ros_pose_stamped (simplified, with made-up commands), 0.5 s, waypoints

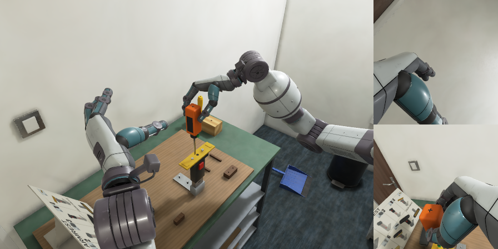R 694 -230 441, 14 68 -72, 98 -18 1, 36, tips 23 30 153, 29 86 154, 6 85 154. L 702 66 635, 14 -98 -11, -93 -9 -35, 119, tips 21 13 152, 30 -130 154, 6 -130 154. Camera 367 444 968, 37 -70 -61, -89 -45 -3
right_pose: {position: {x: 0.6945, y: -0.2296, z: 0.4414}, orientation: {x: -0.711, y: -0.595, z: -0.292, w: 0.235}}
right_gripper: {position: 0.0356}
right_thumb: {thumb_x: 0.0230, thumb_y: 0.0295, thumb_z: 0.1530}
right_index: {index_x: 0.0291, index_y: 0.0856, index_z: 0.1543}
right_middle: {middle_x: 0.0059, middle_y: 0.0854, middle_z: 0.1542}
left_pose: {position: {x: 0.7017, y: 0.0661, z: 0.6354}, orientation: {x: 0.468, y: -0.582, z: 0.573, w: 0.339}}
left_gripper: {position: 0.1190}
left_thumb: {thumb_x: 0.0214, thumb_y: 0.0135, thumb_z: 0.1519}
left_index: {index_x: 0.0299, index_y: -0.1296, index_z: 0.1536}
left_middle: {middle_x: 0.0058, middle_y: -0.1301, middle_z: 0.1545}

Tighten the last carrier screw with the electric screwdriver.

right_pose: {position: {x: 0.6791, y: -0.2778, z: 0.4454}, orientation: {x: -0.775, y: -0.505, z: -0.333, w: 0.184}}
right_gripper: {position: 0.0208}
right_thumb: {thumb_x: 0.0250, thumb_y: 0.0625, thumb_z: 0.1430}
right_index: {index_x: 0.0289, index_y: 0.0633, index_z: 0.1482}
right_middle: {middle_x: 0.0064, middle_y: 0.0738, middle_z: 0.1502}
left_pose: {position: {x: 0.7009, y: 0.0656, z: 0.6354}, orientation: {x: 0.467, y: -0.582, z: 0.573, w: 0.339}}
